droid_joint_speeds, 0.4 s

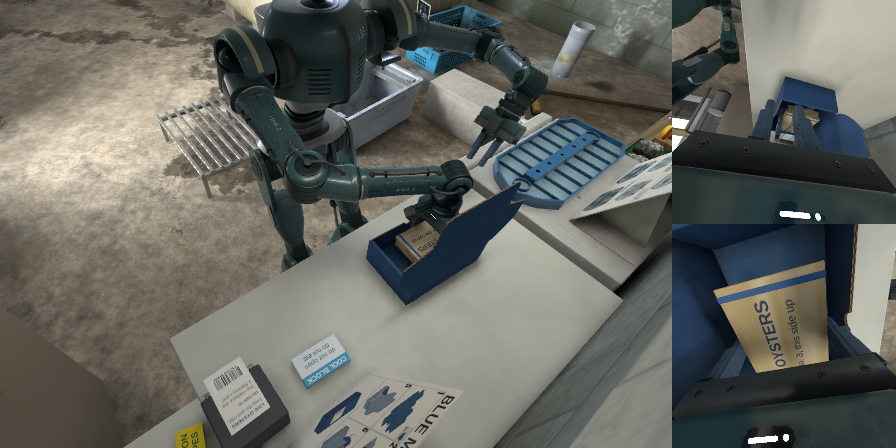R joints 76 8 -84 69 75 -89 -26, 517 -1 79, 1 -1 -100, -100 6 -1, 102. L joints 64 64 -60 106 104 -80 -51, 437 226 180, 1 -49 -87, 100 1 1, 26. Torso joints 446. Base. Camera 803 -549 802, -49 41 -77, 60 80 4

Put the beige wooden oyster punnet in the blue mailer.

[-0.15, -0.06, -0.14, -0.17, -0.08, 0.23, -0.07, 0.10, 0.00, 0.00, 0.00, 0.00, 0.00, 0.00, 0.00, 0.76, 0.001, 0.000, 0.000, 0.000]
